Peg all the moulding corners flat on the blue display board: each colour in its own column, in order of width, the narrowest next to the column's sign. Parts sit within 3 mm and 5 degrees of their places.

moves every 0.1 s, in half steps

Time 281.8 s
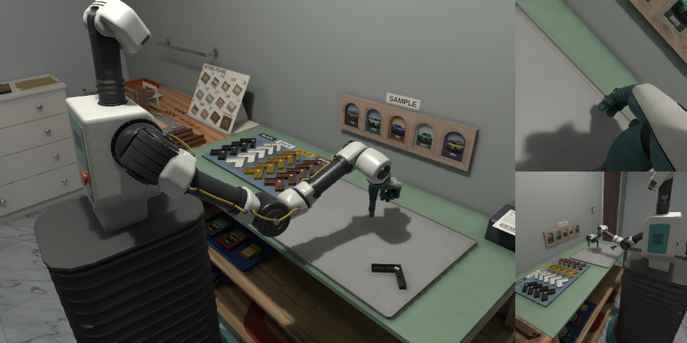C528 R586668503501600502561498579083t515498624i523596625m506596625r490540566l479539560e499639460

R504498400500472500500
R503496391500470500500
R500494389500470500500
R496496391500470500500
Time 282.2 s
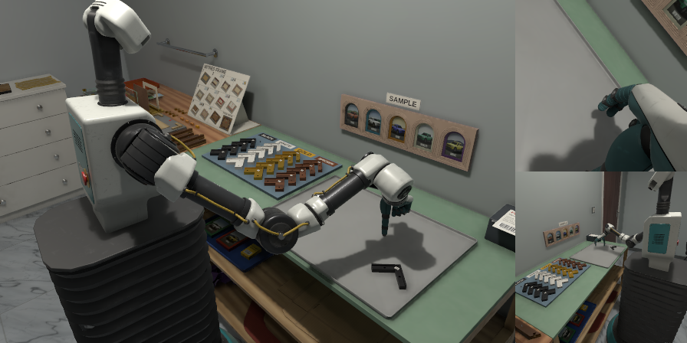C528 R587668481500600502543498590083t515498624i523596625m506596625r490540566l479539560e503637441

R493496391501472498500
R488496390500474500500
R486496391500474500500
R482496393500474500500
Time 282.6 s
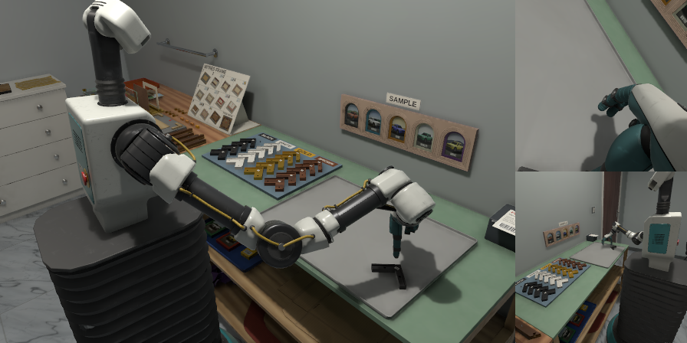C528 R585668459501600503525497597083t515498624i523596625m506596625r490540566l479539560e504633423

R479498396500476500500
R481502413500482500500
R484508432500486500500
R487510465500492500500
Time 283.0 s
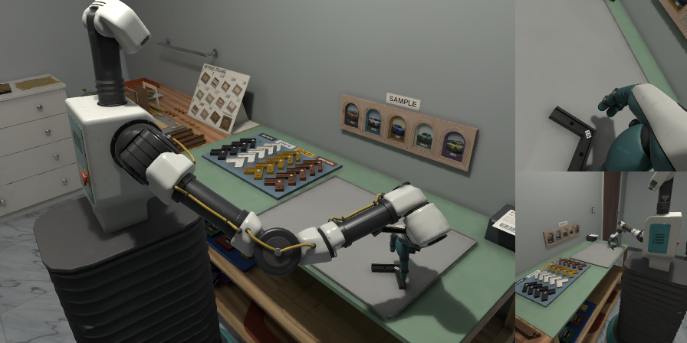C528 R582670442501600503513497599083t515498624i523596625m506596625r490540566l479539560e503628411

R494508488
hold
hold
hold
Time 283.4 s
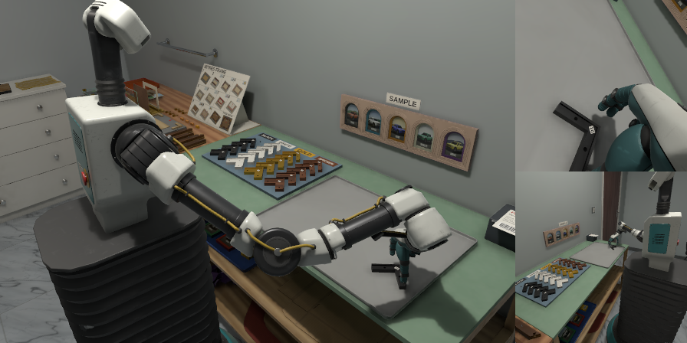C528 R582671441501600503512497599083t515498624i523596625m506596625r490540566l479539560e503628410

R497506498
R496516495
R498524496
R498522499
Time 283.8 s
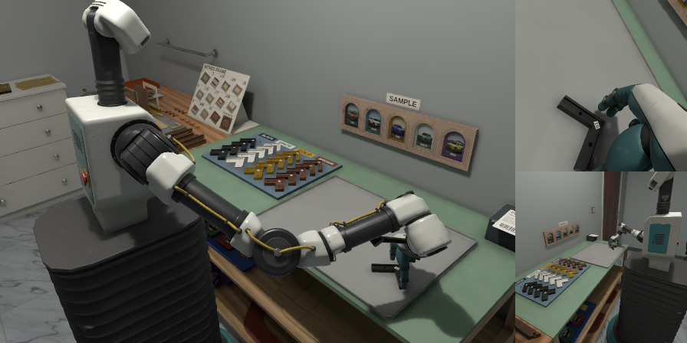C528 R582675441500600503512497599083t515498624i523596625m506596625r490540566l479539560e502628411

R497518500
R496514502t500505500i500495500m500495500
R496508499
R497504500t500505500i500495500m500495500
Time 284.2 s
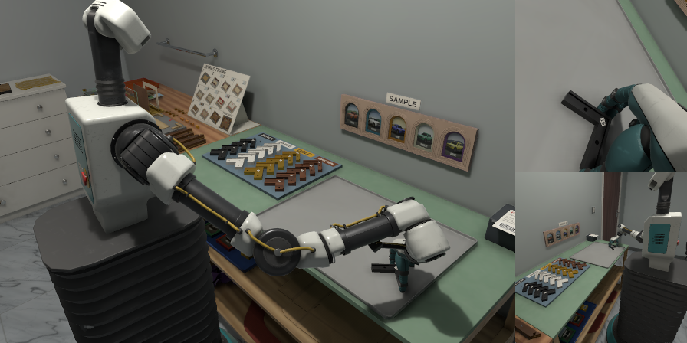C528 R582678440500600503512497599074t515502624i523592625m506592625r490540566l479539560e502629413

Rt500505500i500495500m500495500
Rt500501500i500495500m500495500
Rt500507501i500497501m500498500
Rt501522499i500492500m500492499r500501498l500501498
Rt502535496i499486500m500486498r500500497l500500497
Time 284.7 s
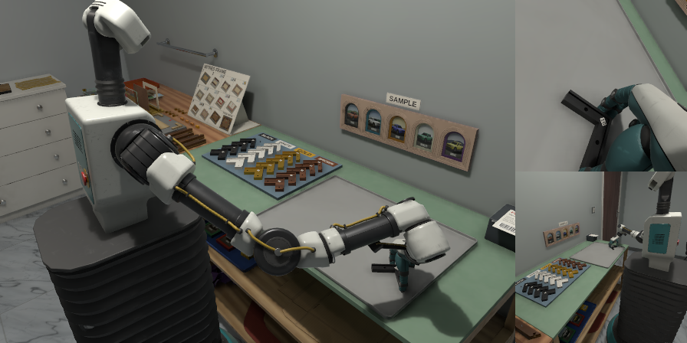C528 R582679441500600503512497599070t515505624i524589625m506590625r490541565l479539558e503629413

Rt502537494i499482499m500483497r500500497l501500497
Rt502537494i499480499m500481497r500500497l501500498
Rt502536494r500500497l501501498
Rr500500497l500500498
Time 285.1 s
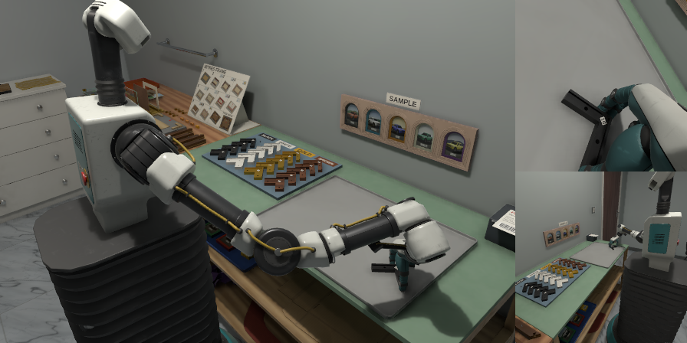C528 R582679441500600503512497599069t515506625i524589625m507590625r491540561l479540555e503629413

Rr500500497l500500498
R494494501
R494484501r500501497l500501498
R497470500
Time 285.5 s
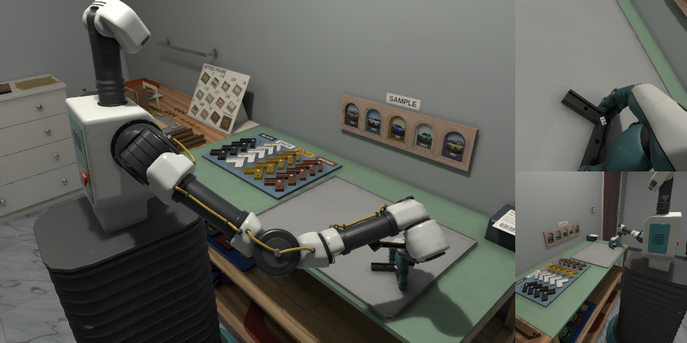C528 R582677441501600503512497599069t515506625i524589625m507590625r491541558l479540553e502629412

R497448500
R497436500t503536494r499501499l500501499
R496452499
hold
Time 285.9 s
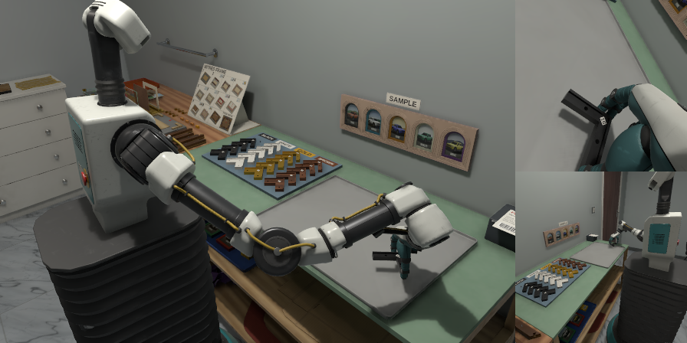C528 R582668440501600503512497599069t515506625i524589625m507590625r490542556l478541551e503627409

Rr500502499
hold
hold
hold
R496494502
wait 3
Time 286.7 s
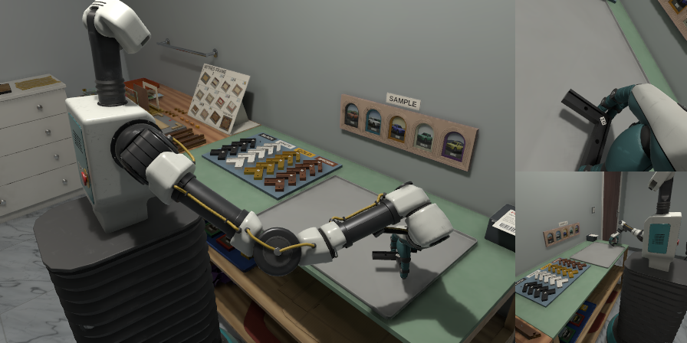C528 R582668441500600503512497599069t515506625i524589625m507590625r490543556l478542551e503627409

B500501503
B501504510
B502508522
B504512535
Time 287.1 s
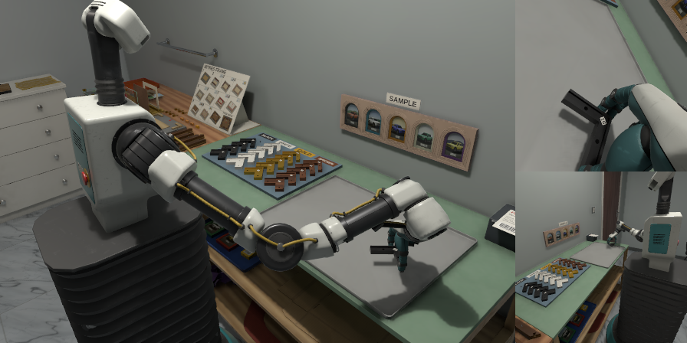C528 R583668450500600503508497600069t515506625i524589625m507590625r490543556l478542551e504627414

B505516546
B505520555
B506523564
B506526571
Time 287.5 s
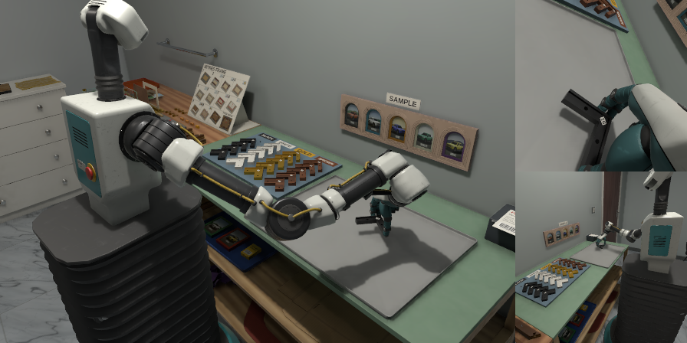C528 R581668488500600503492497600069t515506625i524589625m507590625r490543556l478542551e509627437

B507528577
B507529581
B507529582
B506529581
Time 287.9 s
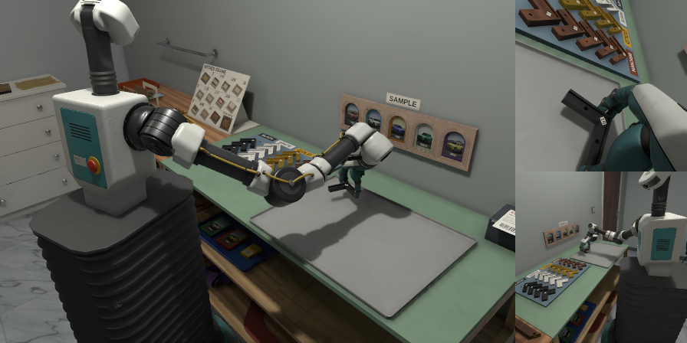C528 R568668539499600503469497595069t515506625i524589625m507590625r490543556l478542551e510627472

B506529580
B506527576
B506525569
B506522562
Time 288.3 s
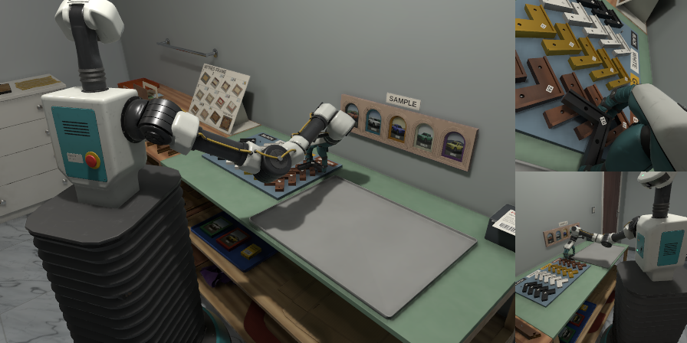C528 R546668582499600502450497586069t515506625i524589625m507590625r490543556l478542551e504627506

B505519553
B504515543
B503511531
B502507520
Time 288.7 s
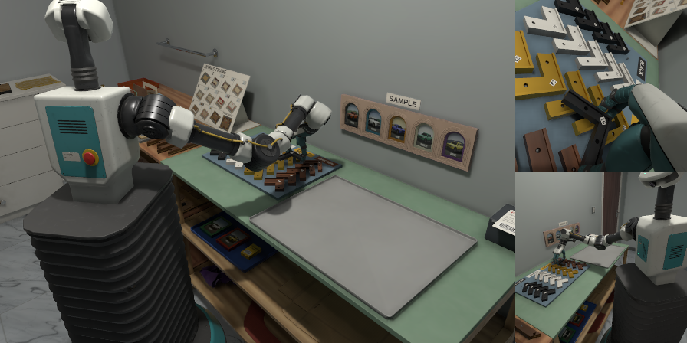C528 R531668604498600502440497580069t515506625i524589625m507590625r490543556l478542551e496627525

hold
hold
hold
hold
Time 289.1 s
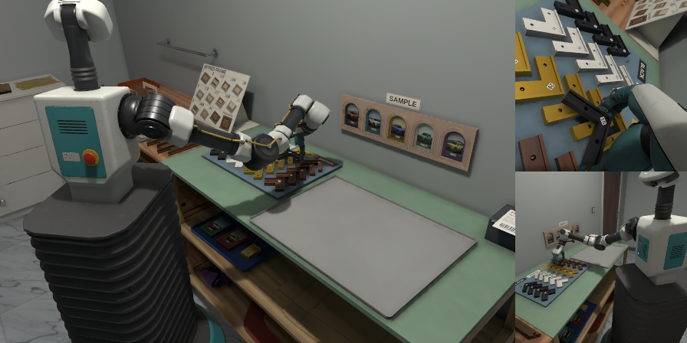C528 R531668604498600502440497580069t515506625i524589625m507590625r490543556l478542551e495627527

hold
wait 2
R497496498
hold
hold
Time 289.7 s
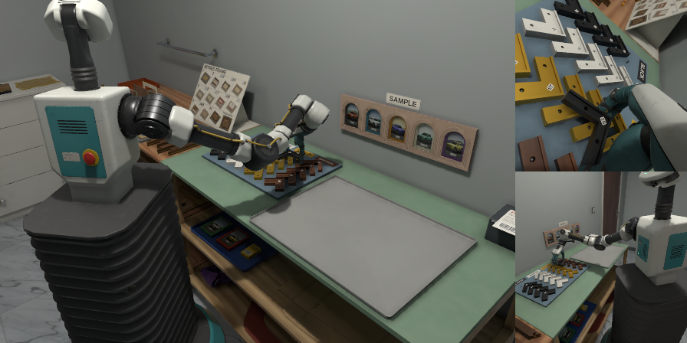C528 R530668605498600502439497580069t515506625i524589625m507590625r490543556l478542551e495627527

R489496521500506500500
R477496546500514500500
R464496576500522500500
R458496591500528500500
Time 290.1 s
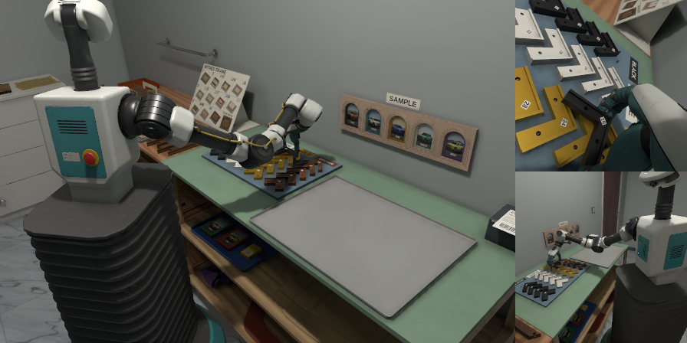C528 R526668616498600502449497586069t515506625i524589625m507590625r490543556l478542551e491629533

R452494599500532500500
R450494601501534498500
R449494599501536498500
R447496595501536498500
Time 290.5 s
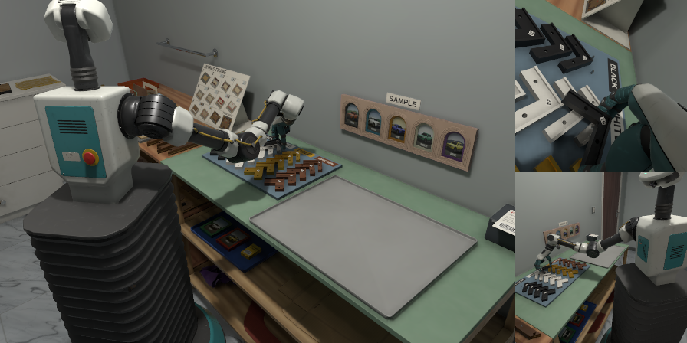C528 R516668636498600503471497596069t515506625i524589625m507590625r490543556l478542551e481631548

R441496596501538498500
R438496594501538498500
R436496590501538498500
R438498584500538497500
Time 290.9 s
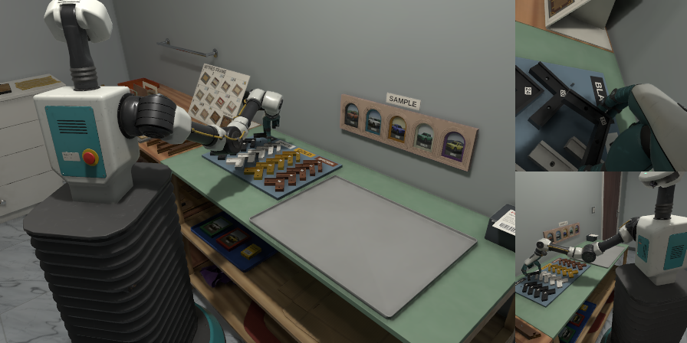C528 R504668656499600503497497600069t515506625i524589625m507590625r490543556l478542551e466630562

R446504570500532497500
R458508551501524498500
R478510526500514500500
R491506508
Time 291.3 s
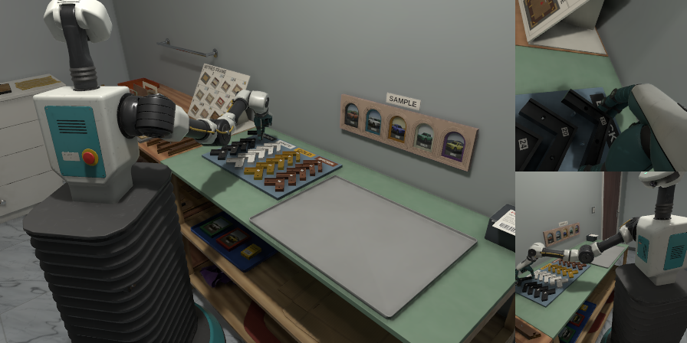C528 R497670665500600502512498599069t516506625i524589625m507590625r490543556l478542551e457626570

hold
R497500498501500498500
hold
hold
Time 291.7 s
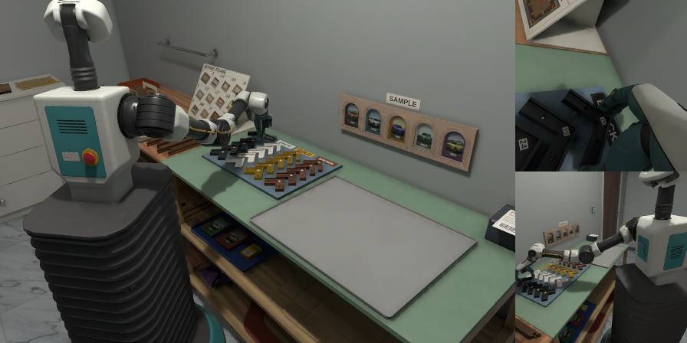C528 R497671665500600503512497599069t516506625i524589625m507590625r490543556l478542551e456626570

hold
R494500498
R490504500500498500500
R492508501
R496508499
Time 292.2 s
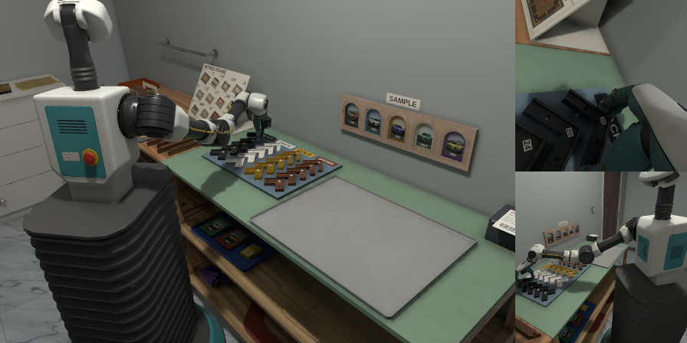C528 R496672665500600503511497599069t516506625i524589625m507590625r490543556l478542551e456626570

R498508499
R497508498
R497510498
R498512496
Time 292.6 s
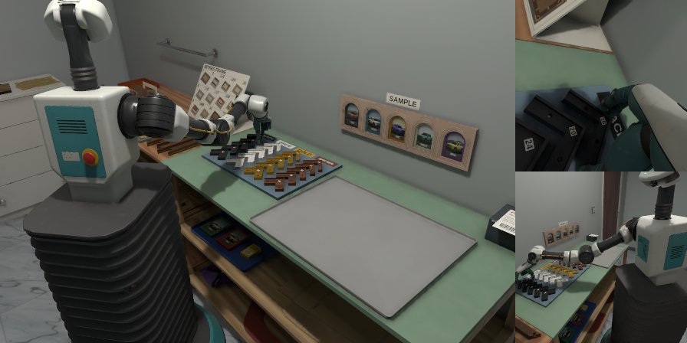C528 R496675666500600503511497599069t516506625i524589625m507589625r490543556l478542551e456626571

R498508496
hold
hold
R498508496
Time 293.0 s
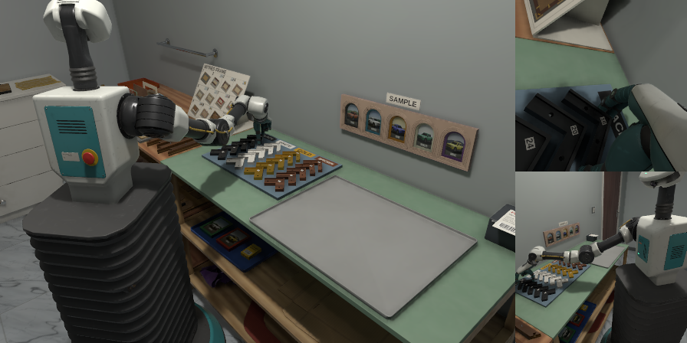C528 R496676666500600503511497599069t516506625i524589625m507589625r490543556l478542551e456626571

R498512496
R497516498
R497514498
hold
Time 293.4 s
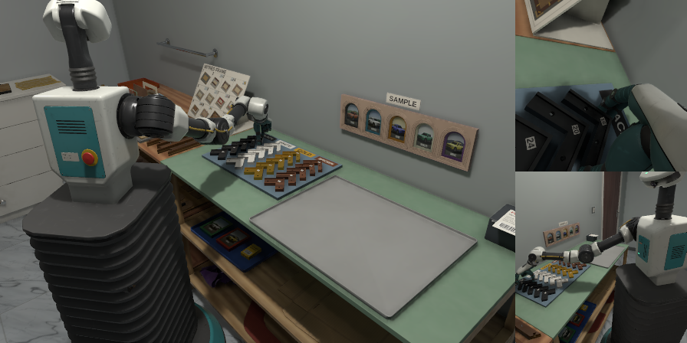C528 R496677666500600503511497599069t516505624i524589625m507589625r490543556l478542551e456625571

R498512496
hold
hold
R496504495t501528497i499486500m499487499
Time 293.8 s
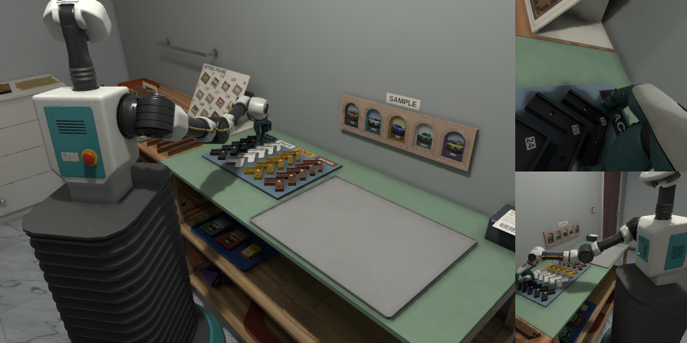C528 R496677666500600503511497599069t516505624i524589625m507589625r490543556l478542551e456624572

R496500495t500510500i500495500m500495500
R496498495t500499500i500501500m500501500
Rt500497500i500503500m500503500
R498496496500500500500t500495500i500505500m500505500
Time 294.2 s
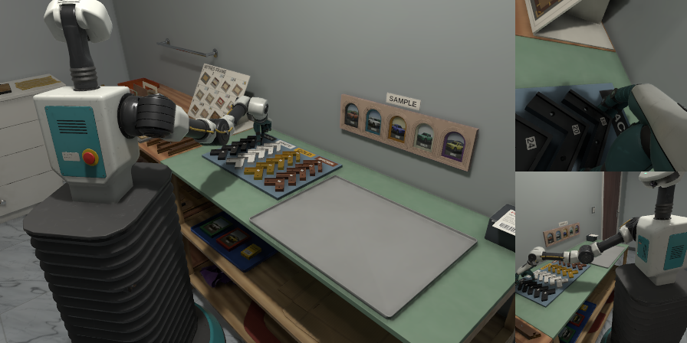C528 R496677666500600503511497599074t515502624i524592625m506592625r490543556l478542551e456626571

R498492496t500492500i500508500m500507500r500498504l500499502
R498480496i500504500m500504500r500499503l500498505
R498468496t500498500m500501500r500498506l500499504
R498456496t500502500i500498500r500499504
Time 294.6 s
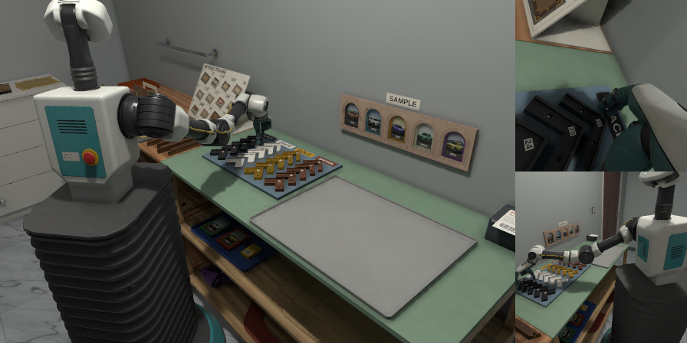C528 R496673665500600503511497599086t515496624i524597625m506596625r490541561l478540556e456626571

R498454496r500500504l500500502
R498466499r500500502
Rr500500502
Rr500500502l501500502
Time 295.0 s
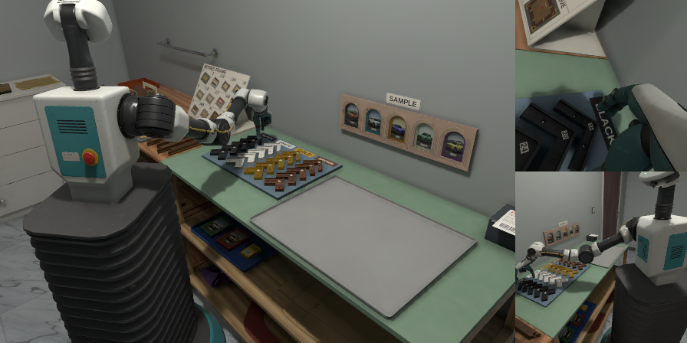C528 R496668665500600502511498599083t516498624i524595625m506596625r490541564l478540557e456626571

R497496498r500500502
hold
Rr500499501l500499501
B503501500
B511502500
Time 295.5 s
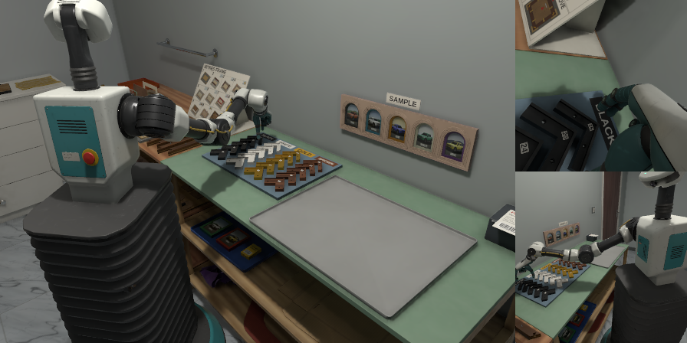C528 R496668666500600503511497599083t516498624i524595625m506596625r490540566l478539560e456626571

B521505499
B528506499
B527506499
B520504500
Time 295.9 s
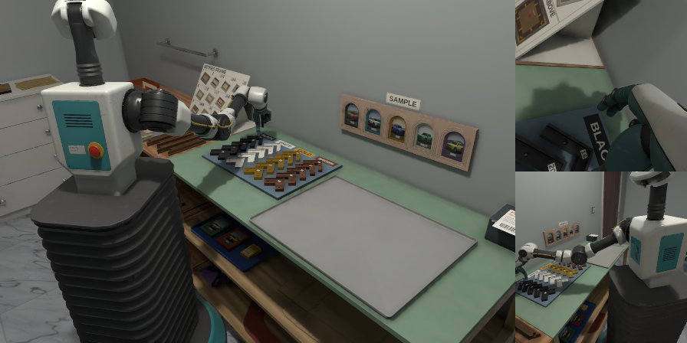C528 R496669677500600502511498599083t516498624i524595625m506596625r490540566l478539560e456625581

hold
hold
hold
hold
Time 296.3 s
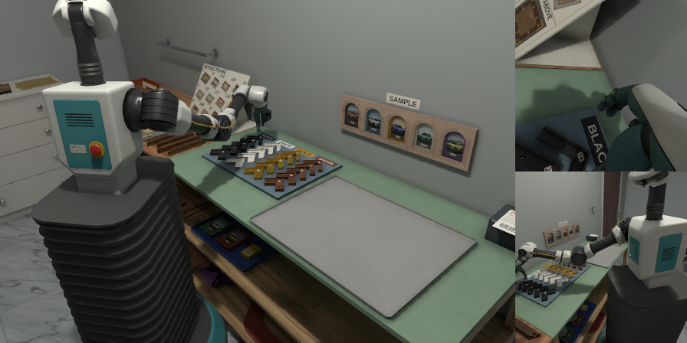C528 R497668676500600503511497599083t516498624i524595625m506596625r490540566l478539560e457627582

hold
hold
hold
hold
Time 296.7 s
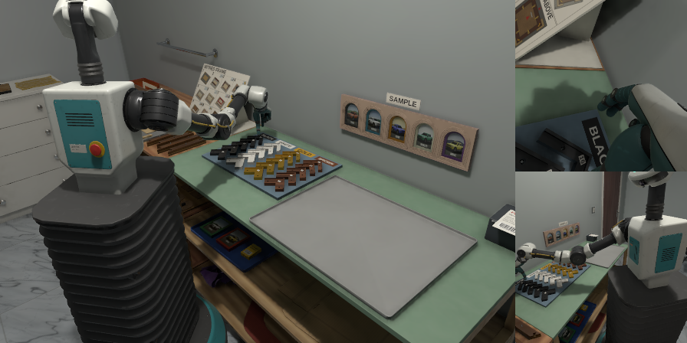C528 R497669678500600502511498599083t516498624i524595625m506596625r490540566l478539560e456626583

hold
hold
R486490512503500500500
R475484529507500498500
